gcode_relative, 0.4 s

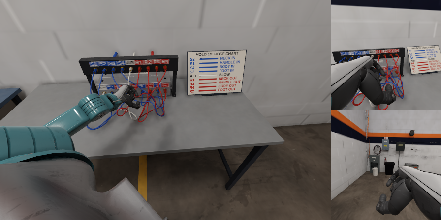R 395 -476 1066, 68 21 -71, 52 -81 26, 16, tips 17 25 106, 17 69 108, 6 43 74. L 394 476 1065, 68 -22 -70, -52 -82 -25, 17, tips 17 -24 107, 17 -70 108, 6 -43 74. Base. Head 42 42. Camera 105 56 1451, 55 50 -67, 67 -74 0

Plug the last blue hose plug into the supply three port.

M2
